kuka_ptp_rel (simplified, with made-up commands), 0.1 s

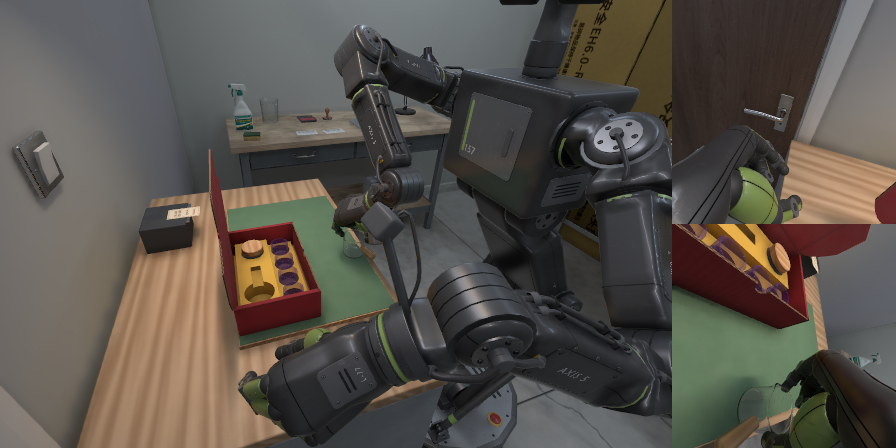R joints 111 -8 -127 100 98 -91 130, 375 -50 62, -28 -32 -90, 77 -64 0, 32, tips 15 14 124, 15 78 126, 7 44 73, -10 40 65, -21 39 59. L joints 39 44 -12 93 55 -64 58, 620 311 184, 35 -66 -67, -88 -47 0, 14, tips 15 -26 124, 15 -67 125, 6 -44 75, -10 -40 66, -21 -39 59. Torso joints 451. Base. Camera 622 529 502, -27 -79 -54, -95 32 2

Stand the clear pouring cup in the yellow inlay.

R: PTP_REL {A1 0.41, A2 0.09, A3 0.23, A4 0.76, A5 -0.65, A6 0.10, A7 -0.72}
R: GRIP(15.8)
L: GRIP(14.5)
